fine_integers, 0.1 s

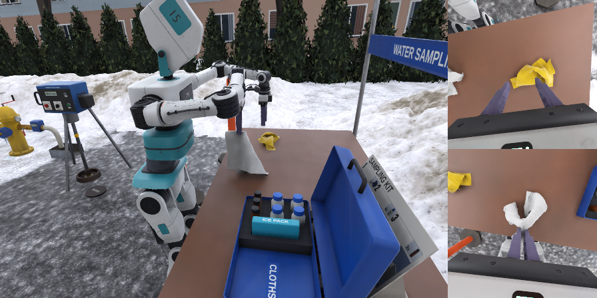R 370 35 224, 0 0 -100, -3 -100 0, 8. L 487 368 158, 1 0 -100, 12 99 0, 70. Base. Camera 479 -1127 667, -15 90 -42, 99 14 -5
37013,3544,22430,-31406,477,69,819,48674,36845,15824,1824,31288,20,6968,0,0,0

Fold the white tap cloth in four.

36690,3765,20653,-31399,630,86,625,48691,36840,15811,1824,31289,22,6968,2,5,2
